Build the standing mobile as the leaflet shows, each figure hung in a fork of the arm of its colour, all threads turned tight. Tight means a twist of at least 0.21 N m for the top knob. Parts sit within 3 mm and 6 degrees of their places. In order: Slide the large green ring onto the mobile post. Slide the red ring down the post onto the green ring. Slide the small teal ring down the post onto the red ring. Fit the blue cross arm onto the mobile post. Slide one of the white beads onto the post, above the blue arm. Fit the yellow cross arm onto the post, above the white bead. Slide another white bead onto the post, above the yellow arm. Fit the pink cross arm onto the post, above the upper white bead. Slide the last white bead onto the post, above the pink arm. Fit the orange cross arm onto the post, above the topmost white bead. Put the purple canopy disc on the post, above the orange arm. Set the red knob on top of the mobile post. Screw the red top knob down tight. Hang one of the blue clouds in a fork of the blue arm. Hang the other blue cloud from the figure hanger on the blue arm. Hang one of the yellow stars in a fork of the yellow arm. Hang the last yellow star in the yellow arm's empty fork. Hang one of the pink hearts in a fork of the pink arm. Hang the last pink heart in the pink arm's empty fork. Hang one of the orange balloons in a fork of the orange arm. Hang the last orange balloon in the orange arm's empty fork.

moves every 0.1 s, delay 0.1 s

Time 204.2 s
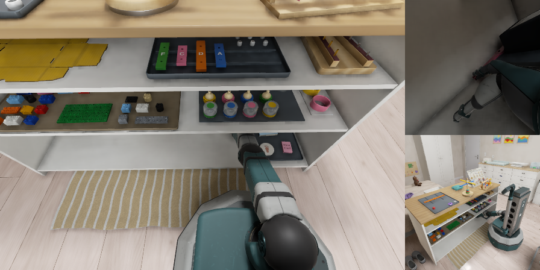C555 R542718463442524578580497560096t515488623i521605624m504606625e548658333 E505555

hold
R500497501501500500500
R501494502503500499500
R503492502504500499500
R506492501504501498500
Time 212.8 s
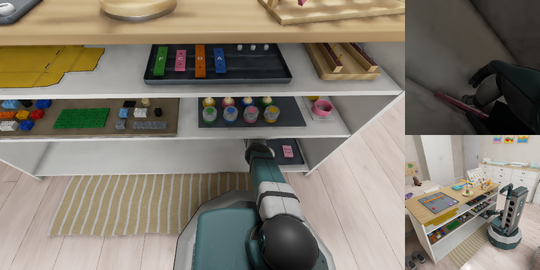C555 R565710464505548587510413548031t515524624i521570625m504571625e555658333 E505555

hold
hold
R499500501
hold
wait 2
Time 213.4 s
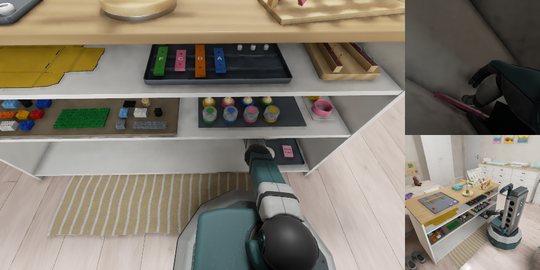C555 R564710464505548587510413548031t515524624i521570625m504571625e555659332 E505555

hold
R501504499499500499500t500504500i500496500m500495500
R502508499497500499500
R503510499496501499500i500496500
R503509499496500500500t500499500i501500500m501500500
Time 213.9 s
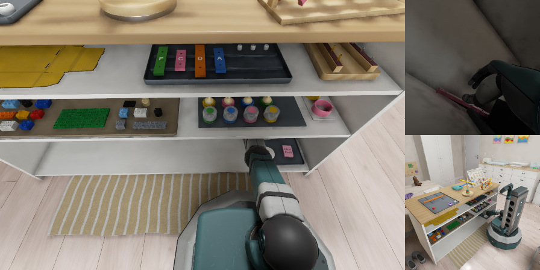C555 R565712464506551586510414550025t515527624i521567625m504566625e555660332 E505555

R503510498496500500500t500504499i500497499m500499499
R502509498497500501500t500502500i500498500m500498500
R502506499497500501500t500505499i500497499
R501505499t501510497i500493498m500496499
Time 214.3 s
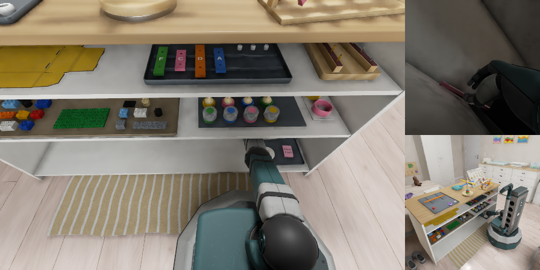C555 R566716463506555584511416554020t516529624i521564625m504565625e555661331 E505555

R500503500498500500500t500498500i500502500m500501500
R500504500t500502500i500499500m500499500
R500501500499500500500t500505499i500497499m500498499
Rt501510498i500493499m500496499
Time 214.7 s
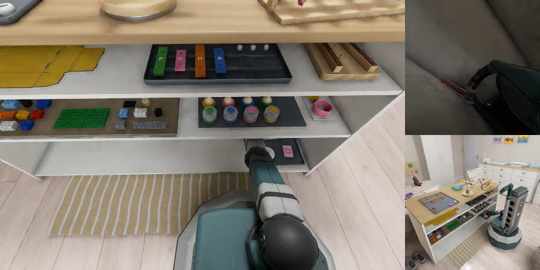C555 R566717463506557582511418556016t516533623i521563624m504564625e555661331 E505555

Rt499495502i500504502m500501501
Ri500506502
hold
B493500500
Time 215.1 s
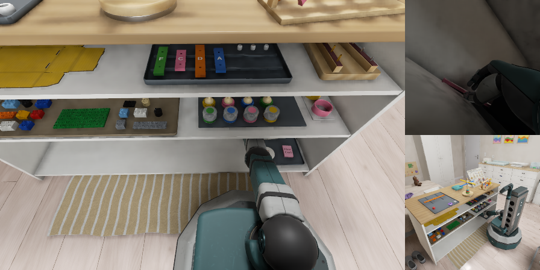C555 R566717463506557582511418556017t515531624i521564625m504563625e555661331 E505555

B484500500
B481500500
B488500500
hold
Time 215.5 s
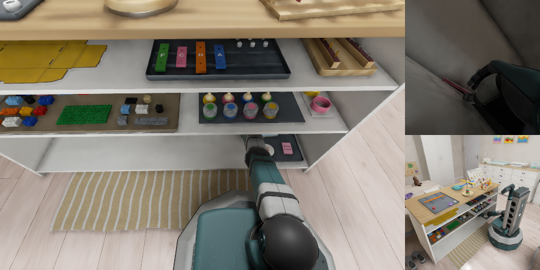C555 R566717463506557582511418556020t515529625i521565625m504564625e555661332 E505555

hold
hold
hold
R499492501503500502500t500495500i500505500m500506500
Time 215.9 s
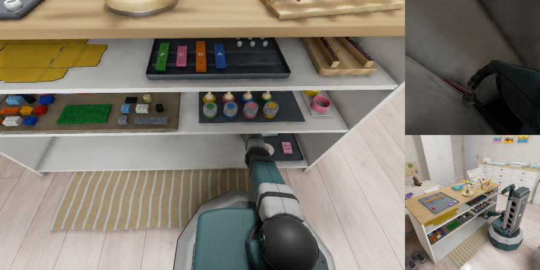C555 R566717463506557582511418556020t515529625i521565625m504564625e555661331 E505555

R498485503506500504500
R496482503507499508500t500491500i500509500m500509500
R494486502506498513500t501496500i500504500m500504500
R493486502506497517500t501486500i500514500m500514500
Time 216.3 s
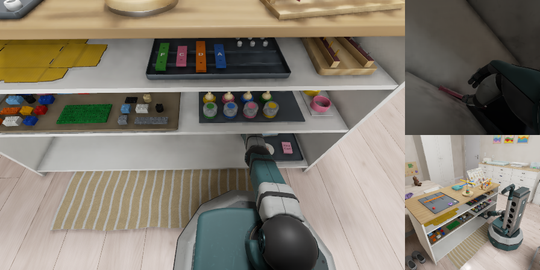C555 R565712464501551586517415550034t515523625i521572625m504571625e555660332 E505555

R492491500505497518500t500476500i500523500m500519501
R492494499504497518500t500468498i500528500m500527501
R492494500503497518500t500476498m500524500
R493497500501497518500m500516499
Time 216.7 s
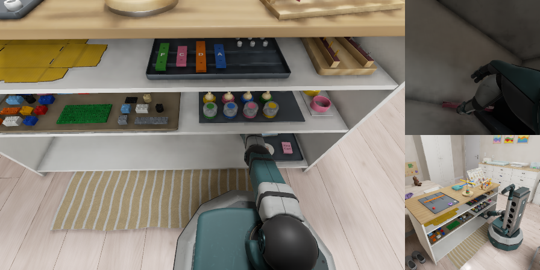C555 R561708464485543589536419546086t515496625i521599626m504595627e555659332 E505555

R493496500501497518500i500505498
R493496500502497519500
R493495500502497519500i500503499
R493496500502497518500
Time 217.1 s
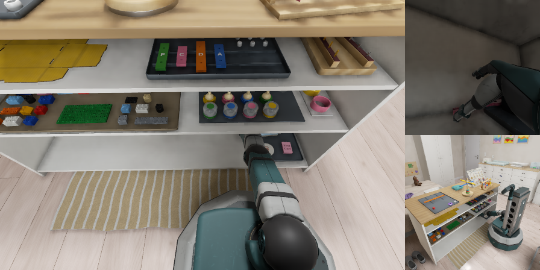C555 R557706464470536589554430546096t515488623i521602625m504606626e554659332 E505555

R494495500502497518500
R494500499500497518500
R495500500499497519500
R495502501497497519500
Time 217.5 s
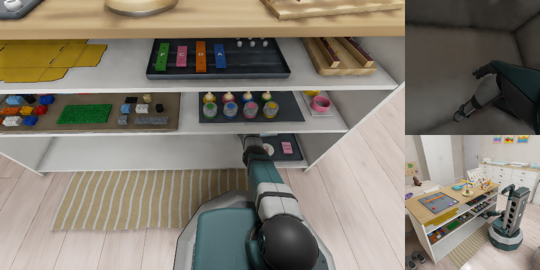C555 R554705464458525587568445548096t515488623i521606624m504606626e553660332 E505555

R495504501497497519500
R496502501498498518500
R496504500497498518500
R497502501497498519500
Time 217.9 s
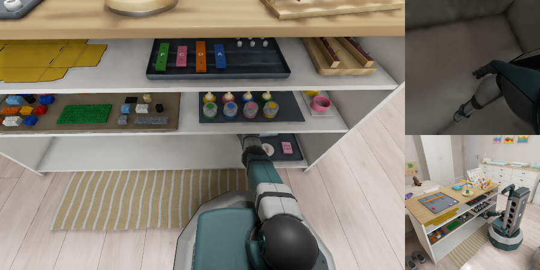C555 R552706464450516585578467553096t515488623i521606624m504606626e552661331 E505555

R497502501497498519500
R497505500497499519500
R497503500497499517500
R498508499496500511500
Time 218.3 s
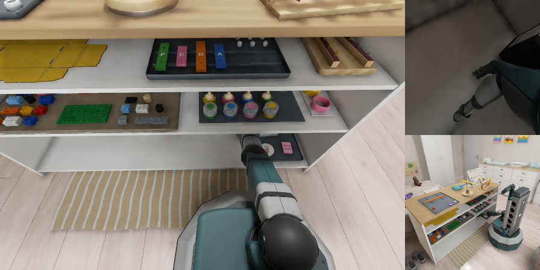C555 R551706464445505583583491555096t515488623i521606624m504606626e552659332 E505555

R499510499495500504500
R500512499495500501500
R500509500495500500500
R500509500496500500500
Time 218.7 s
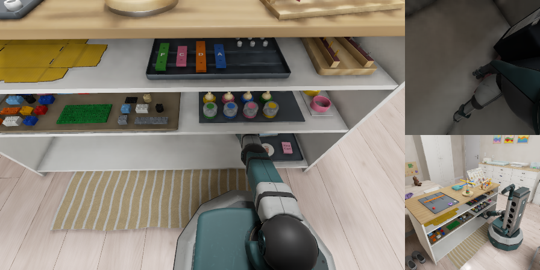C555 R550710464444506583583501556096t515488623i521606624m504606626e551658333 E505555

R500506501496500500500
R500508500496500500500
R500505500497500500500
R500506499497500500500
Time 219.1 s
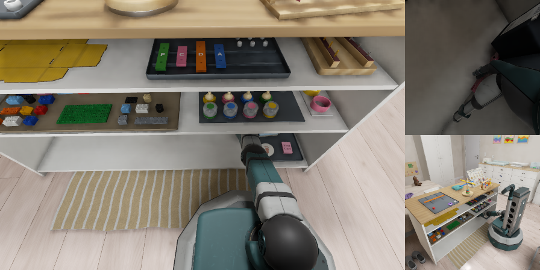C555 R550713464444511582583504556096t515488623i521606624m504606626e551659333 E505555

R500504500
R500503500498500500500
R500503500
R501501500499500500500
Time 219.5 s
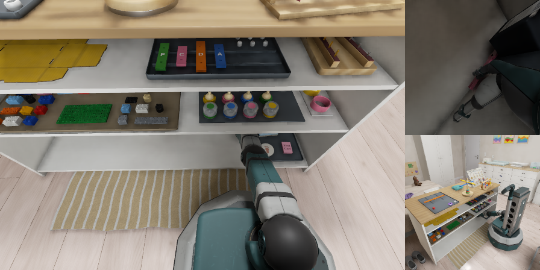C555 R550715464444513582583506555096t515488623i521606624m504606626e551659332 E505555

hold
hold
hold
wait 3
R500500499
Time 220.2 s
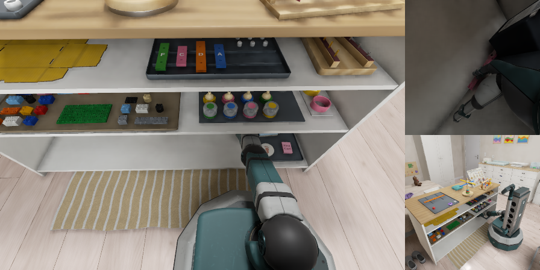C555 R550716464444514582583506555096t515488623i521606624m504606626e551659332 E505555

hold
hold
hold
R499500501
R498501501499500500500
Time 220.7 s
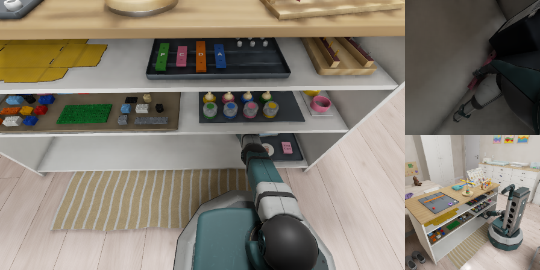C555 R550716463444514582583506555096t515488623i521606624m504606626e551658333 E505555

R498503500498500500500
R499503500498500500500
R500504500498500500500
R500503500
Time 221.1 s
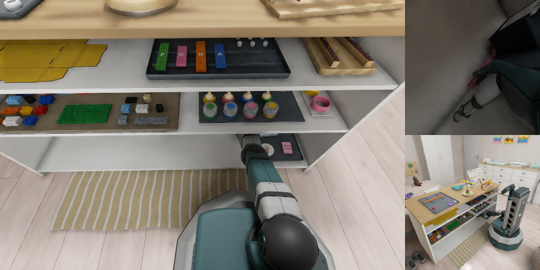C555 R550717464444515581583507555096t515488623i521606624m504606626e551659333 E505555

R500502499499500500500
R500502499499500500500
hold
hold
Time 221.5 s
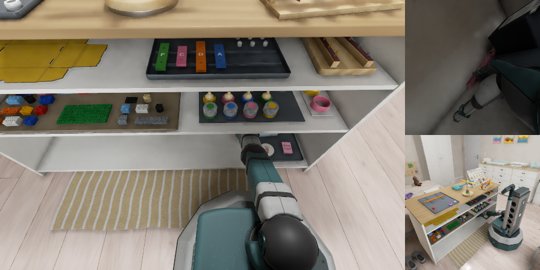C555 R550718464444517581583508555096t515488623i521606624m504606626e551658333 E505555

B501500500
B503500500
B505500500
hold
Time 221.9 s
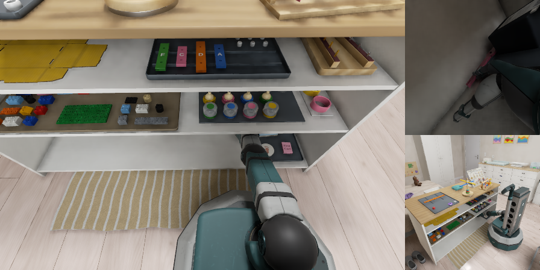C555 R550718464444517581583508555096t515488623i521606624m504606626e551658333 E505555

hold
Rm500504499
hold
Rm500505499
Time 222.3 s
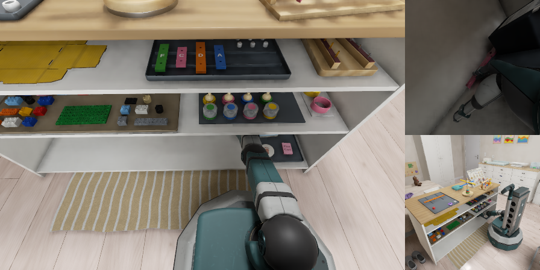C555 R550718463444517581583508555096t515488623i521606624m504604626e551658333 E505555

hold
Rm500505499
Rm500506499
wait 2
R500500500m500506499
R500499500m500507499
R499498501501500500500
R498497501
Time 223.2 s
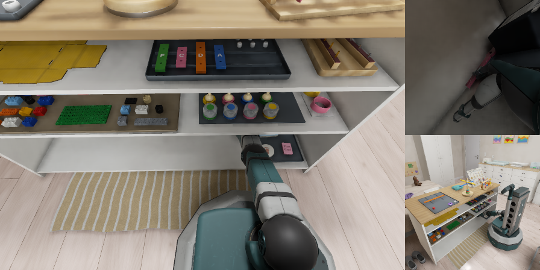C555 R550718463444517581583508555096t515488623i521606624m504606625e551658333 E505555

R498496501502500500500m500506500
R497495501
R497495501502500500500m501507500
R497494501503500500500
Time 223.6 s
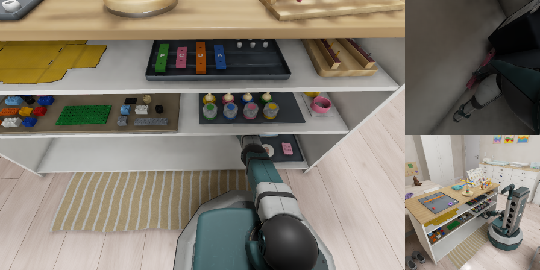C555 R550718463445516582583508555096t515488623i521606624m503605626e551658333 E505555

R497495501
R496495501502499499500m502509498
R496495502502499499500
Rm502509498
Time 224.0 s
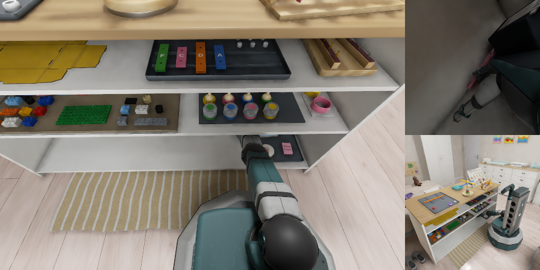C555 R551717463445514582583507555096t515488623i521606624m503605626e552657333 E505555

hold
R496496501m502509498
Rm503510498
hold
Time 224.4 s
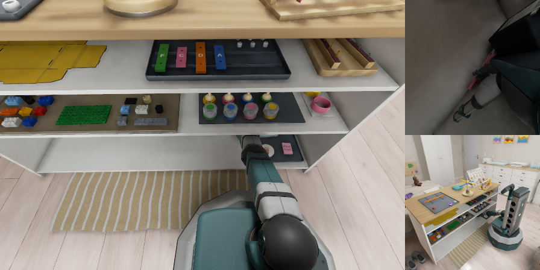C555 R551716463445514582583506555096t515488623i521606624m503605625e552658333 E505555

hold
R495496502502499500500
R495495502
R493495501
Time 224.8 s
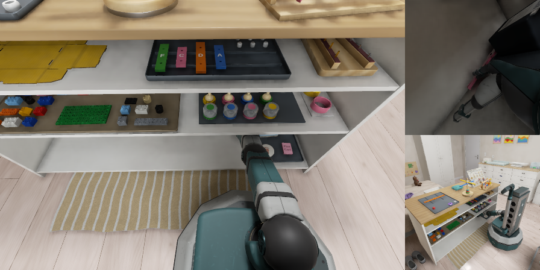C555 R551716463445514582583506555096t515488623i521606624m504606625e552659333 E505555

R490494501502499500500
R488495502502498500500m502509499
R487496502
R485496502
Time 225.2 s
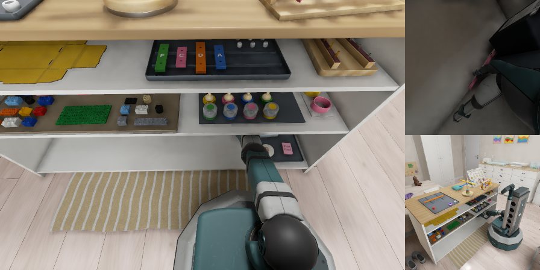C555 R550716463444513582583506555096t515488623i521606624m504608624e551657333 E505555

R484495503502498499500m503506500
Rm503504500
R485494503
Rm503504500
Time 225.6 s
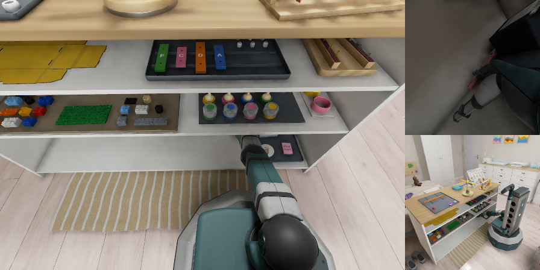C555 R550716463444513582583505556096t515488623i521606624m504608625e551659332 E505555

R483494502
R484494503m503504501
Rm502503501
R486496502
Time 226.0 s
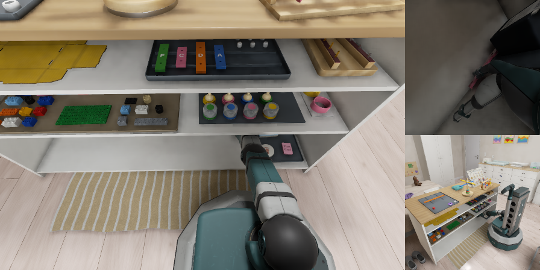C555 R549716463444513582583505556096t515488623i521606624m505607625e551658333 E505555

hold
Rm499500500
Rm498496500
hold
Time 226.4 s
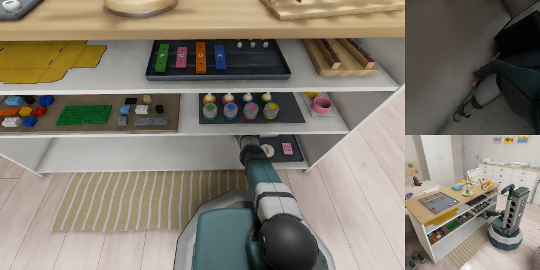C555 R547715464443512581582505557096t515488623i521606624m506611626e550659332 E505555

hold
R497500499
hold
R498500500500500500500
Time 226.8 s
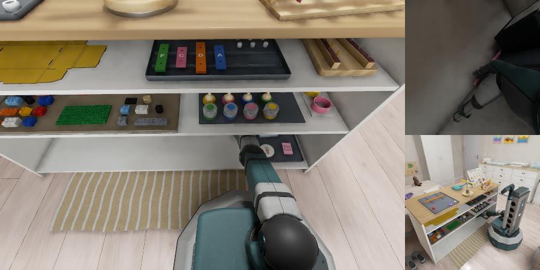C555 R546715463443512581582504557096t515488623i521606624m505607625e550659333 E505555

Rm500499500
Rm499499500
hold
R500500499
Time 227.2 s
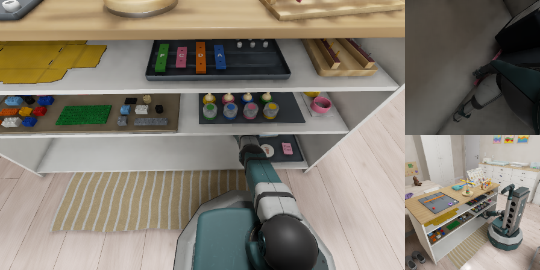C555 R545715463442512581582504558096t515488623i521606624m505607625e550659333 E505555

R499500497501500501500
R498501497m500499500
R499503497500500500500
R500505498498500500500
